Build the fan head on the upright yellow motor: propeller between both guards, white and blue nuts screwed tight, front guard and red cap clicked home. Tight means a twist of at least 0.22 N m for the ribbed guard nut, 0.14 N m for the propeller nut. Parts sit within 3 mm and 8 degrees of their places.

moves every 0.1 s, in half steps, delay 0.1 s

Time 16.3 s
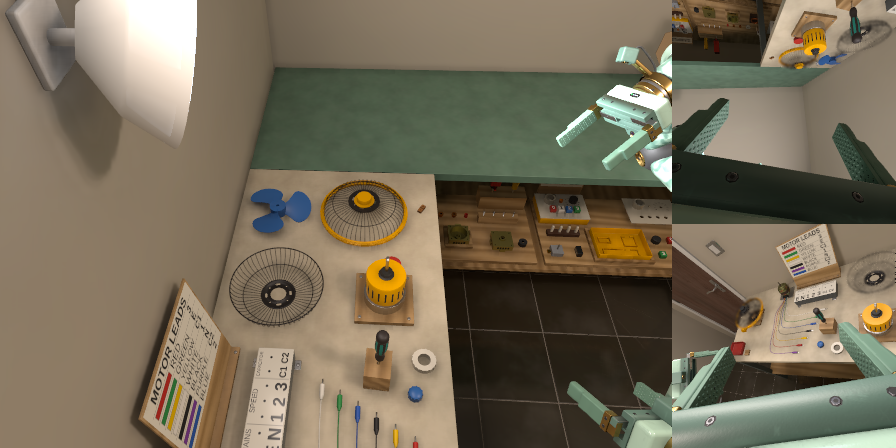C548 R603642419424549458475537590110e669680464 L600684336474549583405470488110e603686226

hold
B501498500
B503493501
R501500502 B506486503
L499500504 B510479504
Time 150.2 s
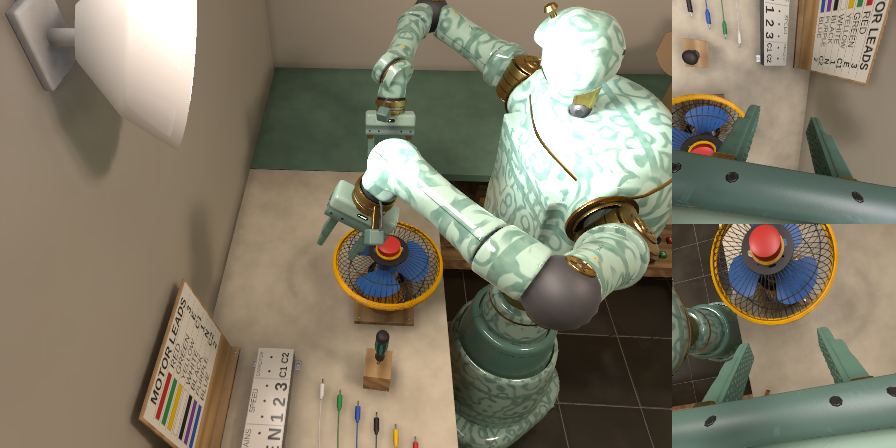C548 R528708483497590457400499505068e558659573 L500680399458591502412459523050e570633344

hold
hold
hold
hold
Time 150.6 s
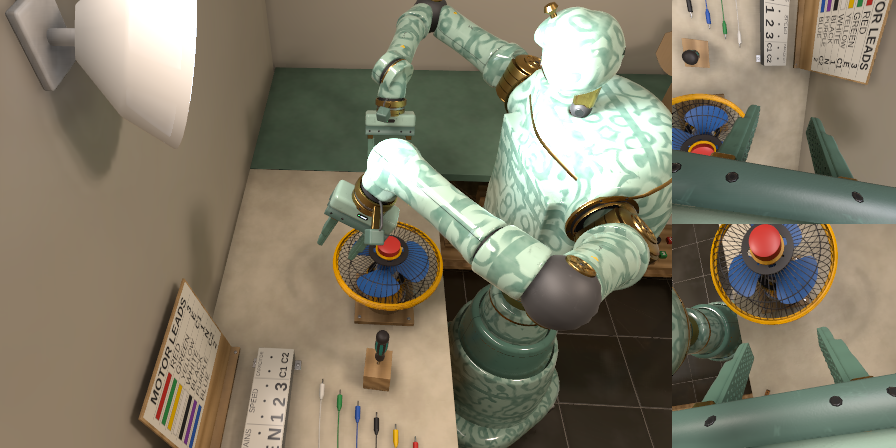C548 R528708483497590457400499505068e558659573 L500680399458591502412459523050e570633344

hold
hold
hold
hold
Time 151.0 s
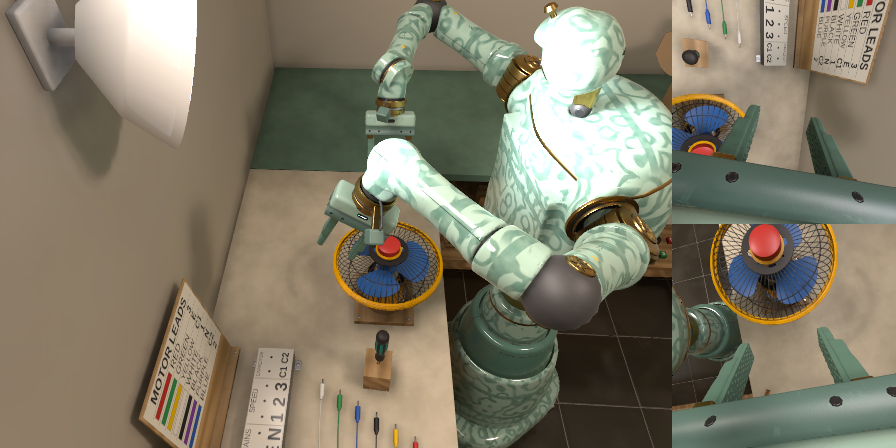C548 R528708483497590457400499505068e558659573 L500680399458591502412459523050e570633344

done
